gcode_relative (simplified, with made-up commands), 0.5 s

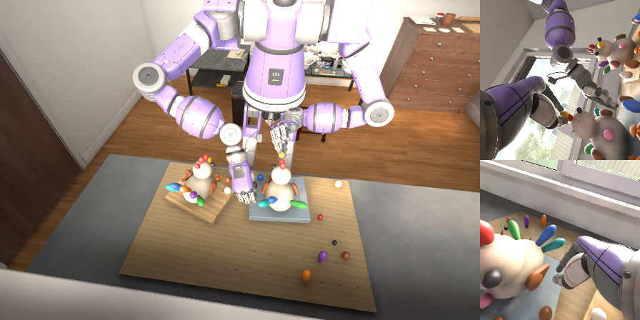R 436 -30 63, -3 33 -94, 100 9 0, 0, tips 15 36 124, 16 58 125, 6 44 74, -10 40 66. L 311 43 164, 95 16 -25, -29 63 -71, 3, tips 15 -34 125, 15 -60 126, 7 -44 65, -10 -41 59. Base. Camera 911 -11 728, -69 -10 -72, -14 99 0

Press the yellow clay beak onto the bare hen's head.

T2 G91 G1 X10.3 Y2.1 Z-21.2 A-1.2 B-1.8 C-2.2 S0.0
